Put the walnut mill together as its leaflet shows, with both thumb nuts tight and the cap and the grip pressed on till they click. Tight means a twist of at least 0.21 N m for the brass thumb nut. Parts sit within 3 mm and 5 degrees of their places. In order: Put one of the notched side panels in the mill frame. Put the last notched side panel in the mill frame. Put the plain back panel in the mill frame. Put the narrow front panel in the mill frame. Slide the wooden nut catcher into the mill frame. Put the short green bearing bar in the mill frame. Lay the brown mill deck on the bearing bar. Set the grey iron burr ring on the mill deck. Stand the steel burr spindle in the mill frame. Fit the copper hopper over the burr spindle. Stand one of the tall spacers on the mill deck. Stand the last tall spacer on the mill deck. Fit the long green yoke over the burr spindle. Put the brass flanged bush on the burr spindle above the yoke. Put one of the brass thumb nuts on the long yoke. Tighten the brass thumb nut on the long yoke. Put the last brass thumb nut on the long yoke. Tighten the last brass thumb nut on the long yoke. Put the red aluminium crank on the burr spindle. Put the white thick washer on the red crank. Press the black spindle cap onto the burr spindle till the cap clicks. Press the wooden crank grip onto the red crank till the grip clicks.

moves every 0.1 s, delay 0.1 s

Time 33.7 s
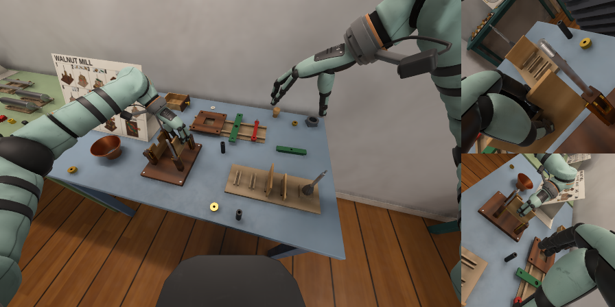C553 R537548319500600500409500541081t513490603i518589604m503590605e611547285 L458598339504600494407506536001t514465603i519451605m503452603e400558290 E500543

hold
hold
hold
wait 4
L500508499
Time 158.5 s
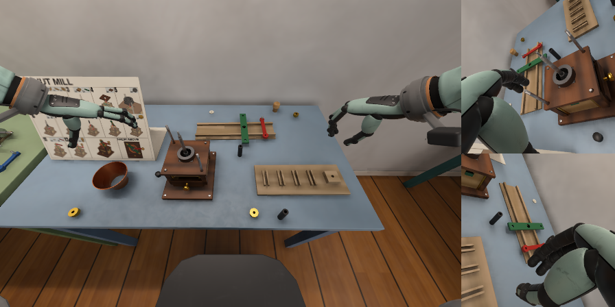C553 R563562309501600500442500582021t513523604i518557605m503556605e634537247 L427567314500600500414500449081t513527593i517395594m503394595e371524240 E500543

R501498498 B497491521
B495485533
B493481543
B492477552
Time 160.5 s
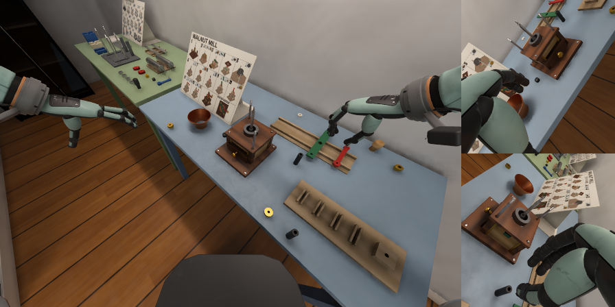C553 R563562309500600500442500582021t513523604i518557605m503556605e633537247 L427567314500600500414500449081t513527593i517395594m503394595e370524241 E500543

hold
B500500500
Le499505502
hold
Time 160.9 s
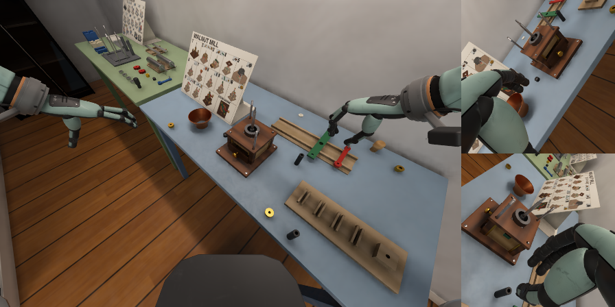C553 R564561309501600500442500582021t513523604i518557605m503556605e634537247 L427567314500600500414500449081t513527593i517395594m503394595e371524240 E500543

Le497512503
Le497516506
Le496520505
Le495528507
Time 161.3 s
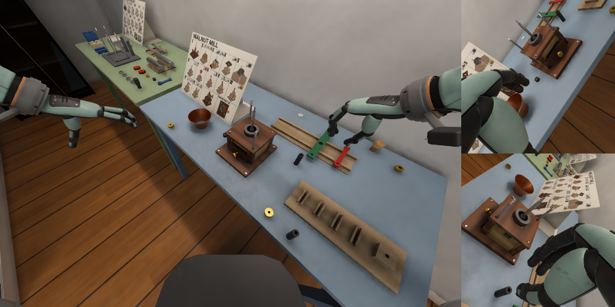C553 R564562309501600500442500582021t513523604i518557605m503556605e633537247 L427567314500600500414500449081t513527593i517395594m503394595e370528241 E500543

Le496534511
Le497538513
Le500531512
hold
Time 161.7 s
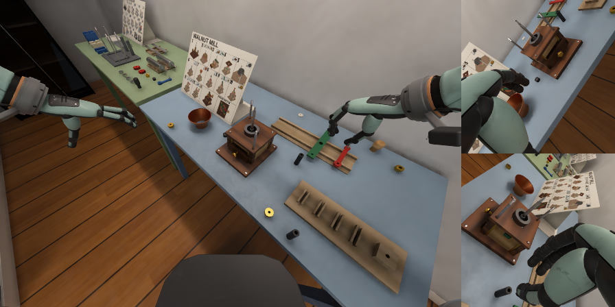C553 R564561309501600500442500582021t513523604i518557605m503556605e634536247 L427566313500600500414500449081t513527593i517395594m503394595e368541244 E500543

hold
hold
hold
L506506510502498497500t500497502i500503502m500503502
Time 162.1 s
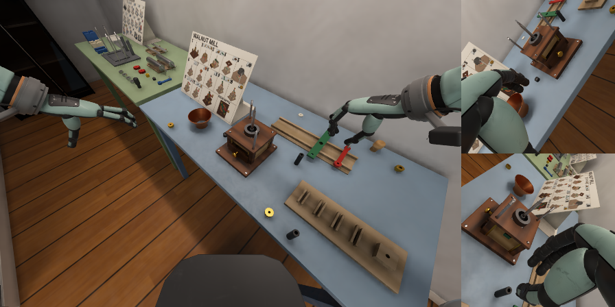C553 R564561309501600500442500582021t513523604i518557605m503556605e633536247 L427566313500600500414500449081t513527593i517395594m503394595e368544245 E500543

L512514523504496494500t500492505i500508506m500508506
L515520531505494493500t500488508i500512508m500512508
L517523535505493493500i500512508m500512508
L517523536506493492500i500513507m500513506
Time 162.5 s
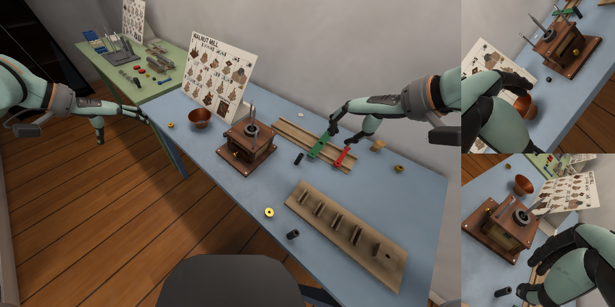C553 R564561309501600500442500582021t513523604i518557605m503556605e634536247 L432574324508600505418509444081t513519599i517403600m503403601e370553251 E500543

L517523536507493492500t500496502i500513504m500513503
L517524536508493493500t500493503i500513502m500512501e520539520
L517524536508493493500t500489503i500510501m500512500
L517524536507493493500t500487502i500511500m500512500
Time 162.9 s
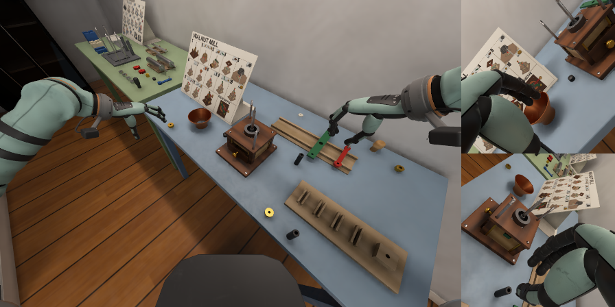C553 R564561309501600500443500582021t513523604i518557605m503556605e633536247 L440585341519597515426524437081t513512603i517419605m503418605e377568261 E500543

L518524537508493493500t500490501i500512500m500512500
L518524537508493493500t500491500i500511500m500512500
L517524536508493493500t500489500i500511500m500512500
L517524536509493494500t500488500i500505500m500505500
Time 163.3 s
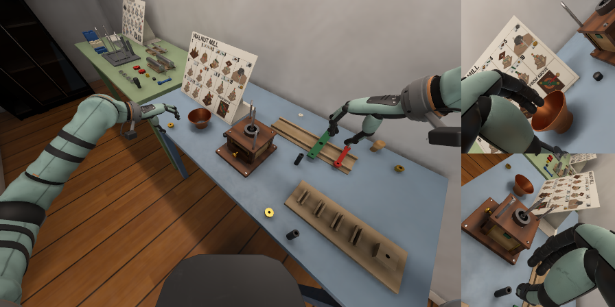C553 R564561309501600500443500582021t513523604i518557605m503556605e633536247 L448596358527593526436538433054t513499604i517432605m503432605e388582268 E500543

L517523535509493494500t500488500i500505500m500505500
L515521532508493495500t500499500i500502500m500501500
L512518527507494496500t500495500i500507499m500504499
L507510515t500499500i500501500m500501500
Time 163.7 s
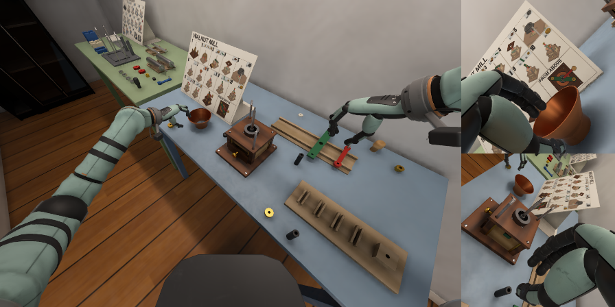C553 R563561309501600500443500582021t513523604i518557605m503556605e633536246 L455606374532586539446550433038t513489605i517438605m503438605e402592274 E500543

L502503504t500495500
L500499499501499500500i501500500m500501500
Lt501488498i500507498m500504499
Lt500498500i500501500m500501500
